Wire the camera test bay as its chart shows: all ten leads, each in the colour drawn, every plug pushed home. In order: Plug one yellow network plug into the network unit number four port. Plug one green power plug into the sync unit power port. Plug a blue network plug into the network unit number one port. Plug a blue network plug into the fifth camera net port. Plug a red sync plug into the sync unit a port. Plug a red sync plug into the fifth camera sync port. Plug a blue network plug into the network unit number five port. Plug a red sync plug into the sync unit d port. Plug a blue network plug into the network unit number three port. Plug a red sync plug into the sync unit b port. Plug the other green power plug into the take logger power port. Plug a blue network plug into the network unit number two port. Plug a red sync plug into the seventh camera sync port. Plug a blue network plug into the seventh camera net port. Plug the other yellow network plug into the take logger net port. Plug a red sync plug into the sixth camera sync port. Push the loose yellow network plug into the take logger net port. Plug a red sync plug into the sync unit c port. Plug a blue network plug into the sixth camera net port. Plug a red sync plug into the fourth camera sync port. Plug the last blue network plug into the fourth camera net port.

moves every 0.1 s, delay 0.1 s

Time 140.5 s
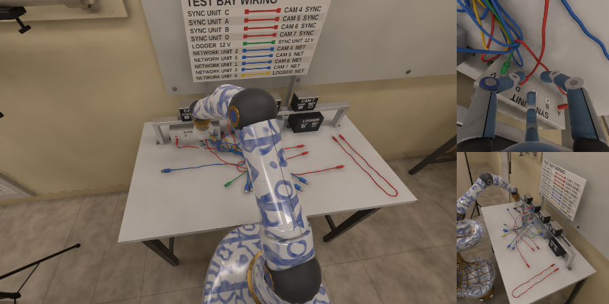C551 R473662401497595532404506473036t500477647i520512646m471513648e510561324 E492550

R523484455494513500500
R531488452492518500500
R537491451490523501500
R541493453490526502500
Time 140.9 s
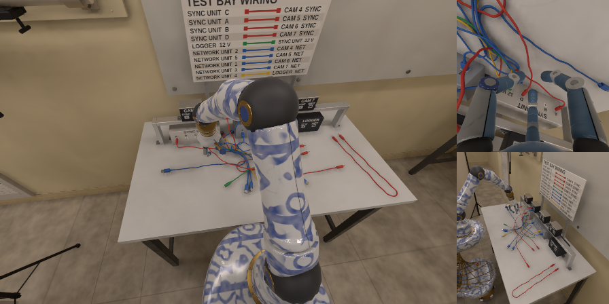C551 R485656379503597523400504497032t500476647i521512647m479512647e516547308 E492550

R544494455490528502500
R546495458490530503500
R547495461490531504500
R549496464492532504500
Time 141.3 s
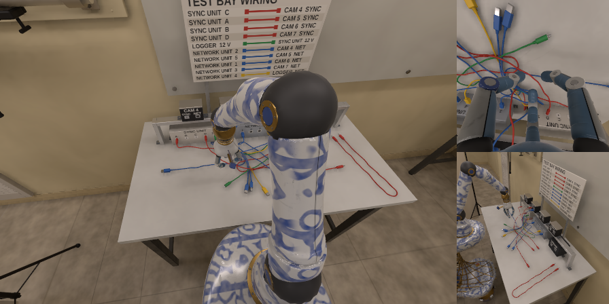C551 R503654360504599509407501537032t500476647i521512647m479512647e523539297 E492550

R549497467494533504500
R549498472495533503500
R549499476496533502500
R548500481498533501500
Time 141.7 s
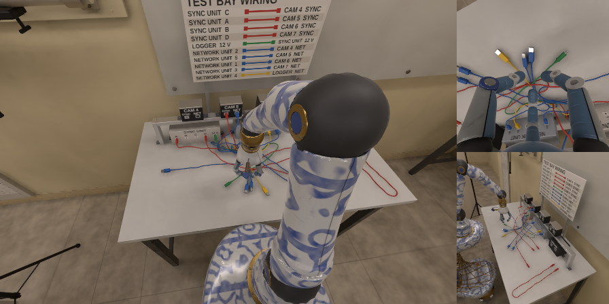C551 R523653348502600502434500575032t500476647i521512647m479512647e529536287 E492550

R547501485499533500500
R546502489500533498500
R545503494500533496500
R543504499499533494500
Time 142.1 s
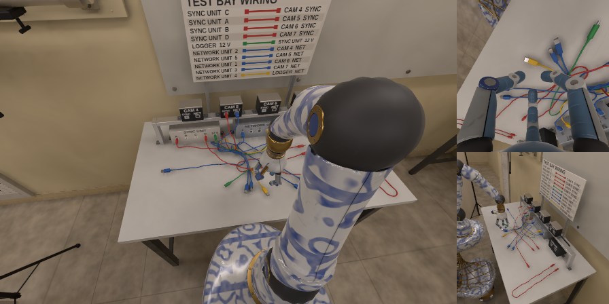C551 R539654343503600501471500596032t500476647i521512647m479512647e531535284 E492550

R542504504499532493500
R541506511498532492500
R539507517498531492500
R535512521497528492500
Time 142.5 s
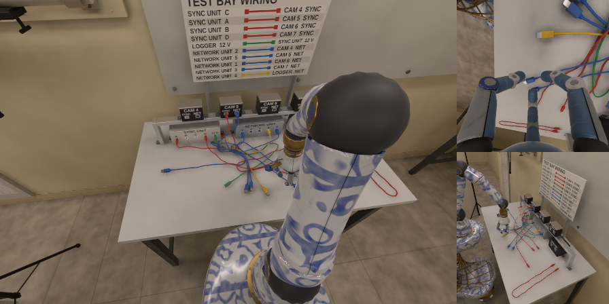C551 R557656345511599495517503598032t500476647i521512647m479512647e534537290 E492550

R530516520497524493500
R523519515497517495500
R516519510498511497500
R509516505500505498500
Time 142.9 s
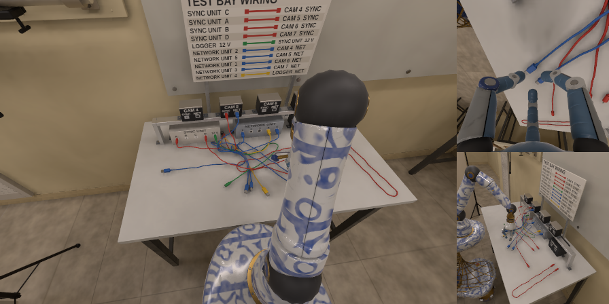C551 R569663352515598485548506587032t500476647i521512647m479512647e535545308 E492550

R504511501
R501506499
hold
hold
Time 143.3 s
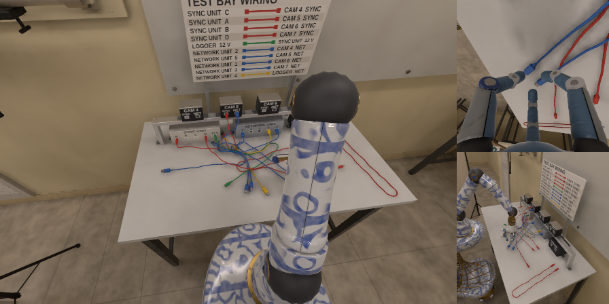C551 R570666352516598486549504587032t500476647i521512647m479512647e535547310 E492550

hold
R502509498
R505519497
R505522497500501500500
R504519497
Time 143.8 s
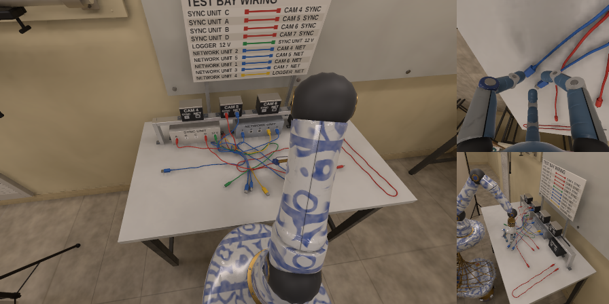C551 R571670352516598486549504587032t500476647i521512647m479512647e536548313 E492550

R502514497
R502510498
R501507499
R501505499t500503500i498499500m503499500
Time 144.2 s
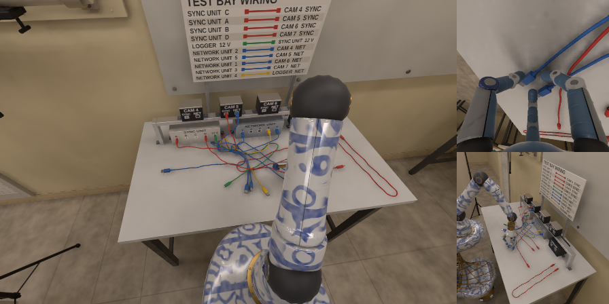C551 R573677351516598486550504586032t500476647i521512647m479512647e537551316 E492550

R500503500t500506500i496498500m505498500
R500503500i496498500
R500504500t500506500i497498501m505497500
R501504499t500506500i497498501m504497500
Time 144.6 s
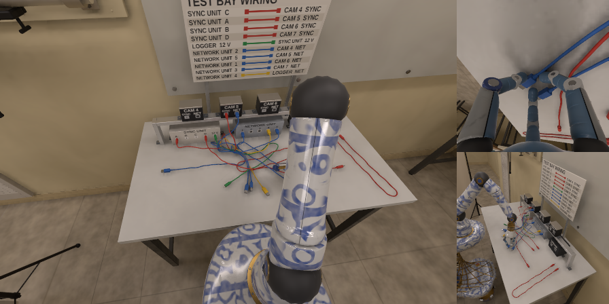C551 R573678351516598486550504587022t500482647i516510646m483510647e538552318 E492550

R501505499t500501500i502501501m505497500
R501506499t500505498i498499500m505497498
Rt500511495i491494496m512493494
Rt500517492i485491492m518489489
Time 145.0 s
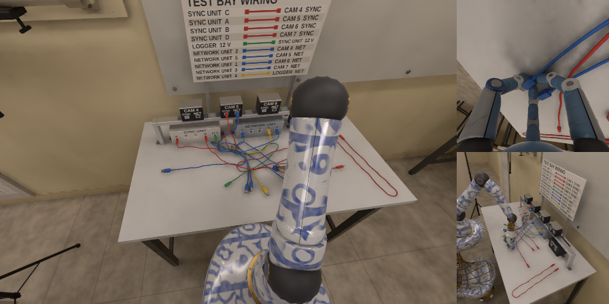C551 R573679351516598486550504586017t500483647i514509645m486509647e538552318 E492550

Rt500517491i485490491m518488488
hold
R501504500
Rm510488492
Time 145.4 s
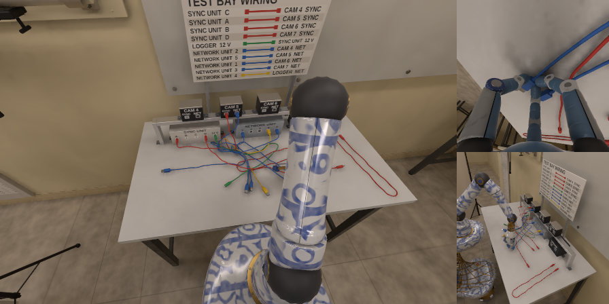C551 R573679351516598486550505586010t500485646i509508643m495510643e538553318 E492550

hold
hold
hold
R501503500t500521489i483487488m515485487
R501502500i482486487m517484486
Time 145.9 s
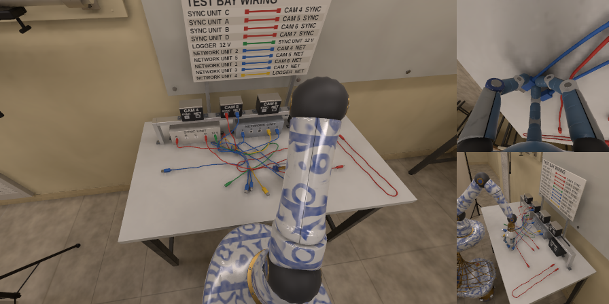C551 R573679351516598485550505586010t500485646i509508643m494510643e538553318 E492550

R501501500t500522488
hold
hold
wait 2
R501499500
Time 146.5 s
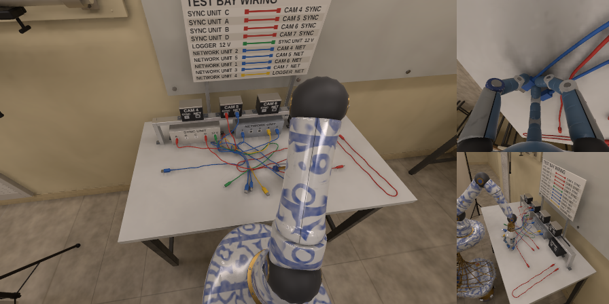C551 R573679350516598486550505586009t500485646i508508643m495510643e538553318 E492550

R500489500
R500478500500498500500t500520490i485488489m514485488
R498474499500494500500t500516492i489491493m510488492
R497477499500490500500
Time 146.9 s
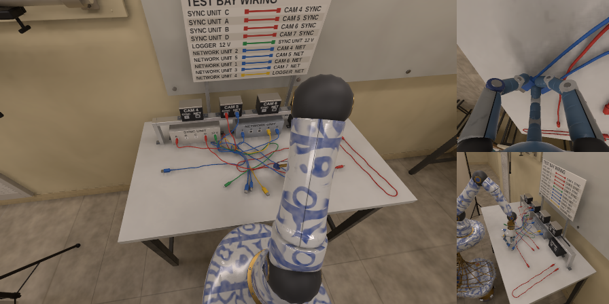C551 R572672350516598486547504588009t500485647i508508643m495510644e537549313 E492550

R495482499499484499500
R493487499499477499500
R491491501499472499500
R490493503500469500500t500519490i486489490m512486489
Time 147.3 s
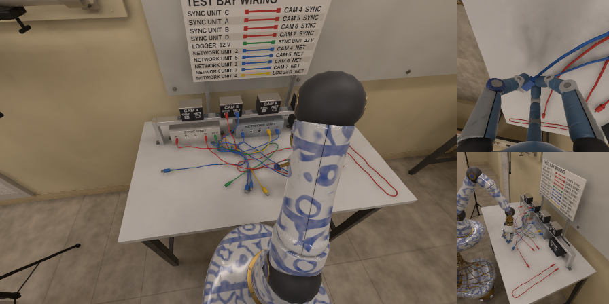C551 R570666350521597492518505598009t500485647i509508644m495510644e535544306 E492550

R489495507500468500500t500521489i484488488m515485488
R489496509500468499500t500522487i482486486m517484485
R488497512500469499500
R488497514500469500500
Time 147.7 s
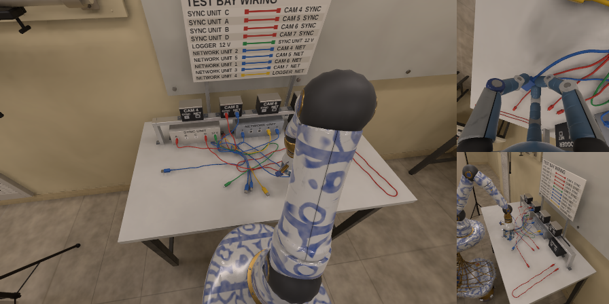C551 R565664354523597502472505596009t500485646i508508643m495510644e535542302 E492550

R488497516500468500500
R488498518500468499500
R488499520501468499500
R488499522501468500500
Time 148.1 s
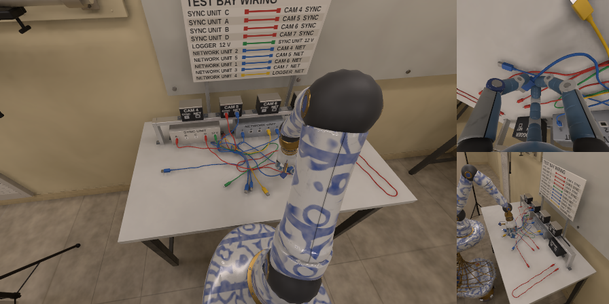C551 R560664362521597512432505573009t500485646i508508643m495510644e537542302 E492550

R489499525501468500500
R488500527501468500500
R488501529501468500500
R488501531501468500500
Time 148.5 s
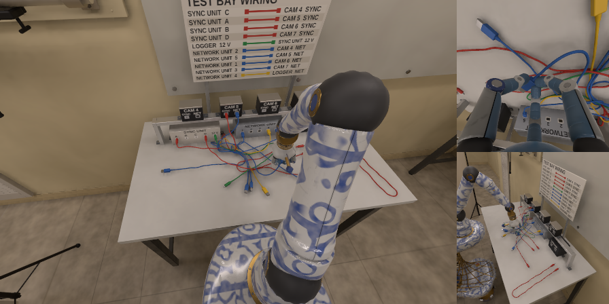C551 R555663373513597521407505535009t500485646i508508643m495510644e542544305 E492550

R488502535501468500500
R487503538501469500500
R487504541501470500500
R488506542501473500500
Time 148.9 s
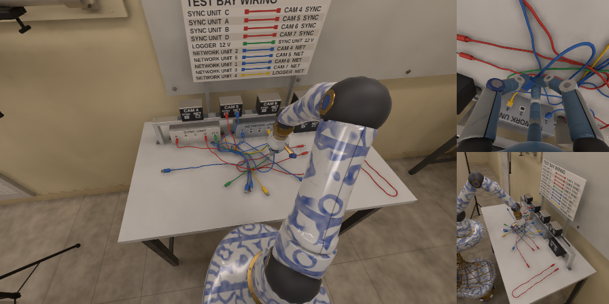C551 R550664387504597524400505496009t500485646i508508643m495510644e548549310 E492550

R490508540501479500500
R492510537501485501500
R494511531501492501500
R496511525501497500500
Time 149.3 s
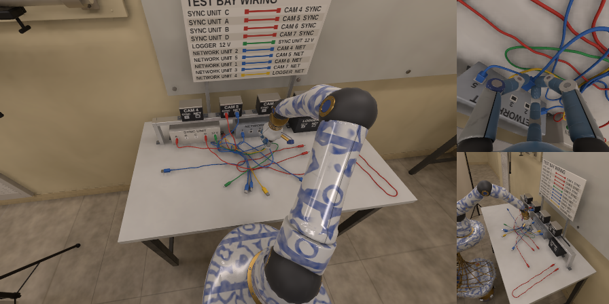C551 R547668403497597525405505469009t500485646i508508643m495510644e555559321 E492550

R496508517
R498505510t500520489i485488489m514485488
R500503505t500518491i487489491m512487490
R500501502t500516492i489490493m510488492
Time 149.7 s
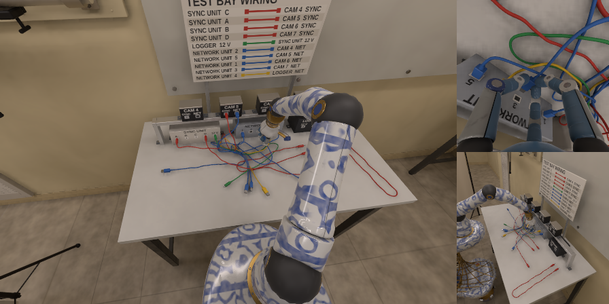C551 R546671410497597525406505467009t500485646i508508643m495510644e555566327 E492550

hold
hold
R497498503499501500500
R493497507498503500500
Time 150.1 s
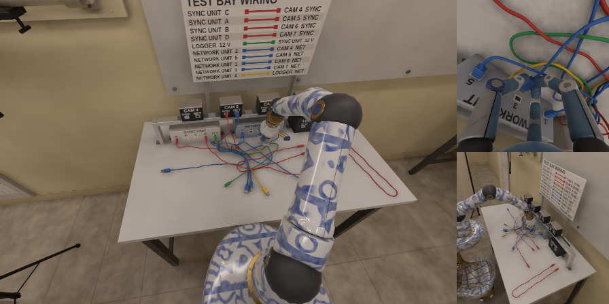C551 R546671410497597525406505468009t500485647i508508644m495510644e555566327 E492550

R491496509498504500500
R492496508498503500500
R495497507499502500500
R497499507
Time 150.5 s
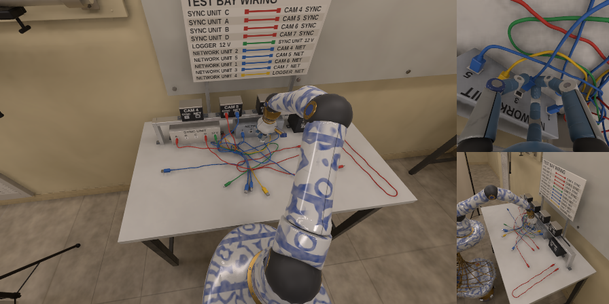C551 R542669414498597523404504472009t500485647i509508644m495510644e552568329 E492550

R498501506
R498501506
R498501505
R498501505501500500500
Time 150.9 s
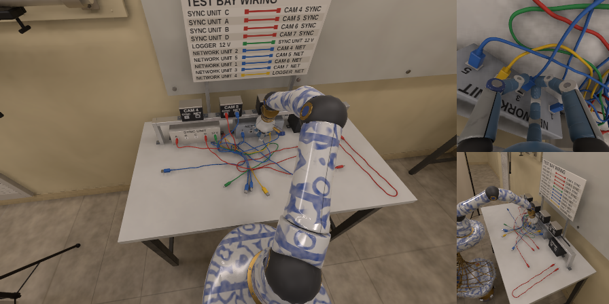C551 R541670416498597523404504472009t500485647i509508644m495510644e551571331 E492550

R499499504506499500500
R499498502510498501500
R500497501508498501500t500518491i487489491m511487491
R500498502t500520489i485488488m514486488
